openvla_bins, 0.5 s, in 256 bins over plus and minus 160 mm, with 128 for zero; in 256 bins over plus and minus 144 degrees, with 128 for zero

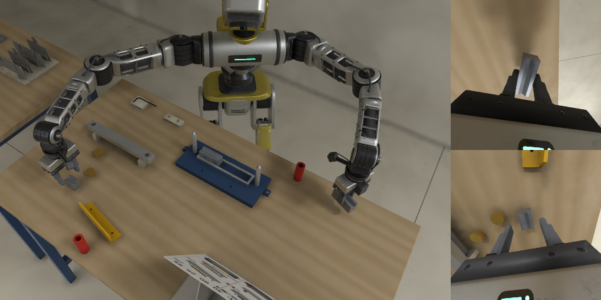R -519 83 1295, -1 64 77, -54 65 -54, 56. L 381 151 1241, -1 64 77, 85 -40 35, 30. Base. Camera 1119, 1 -64 -77

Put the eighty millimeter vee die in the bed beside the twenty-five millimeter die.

128 128 128 128 128 128 129 67 60 129 128 125 124 0 128 128 128
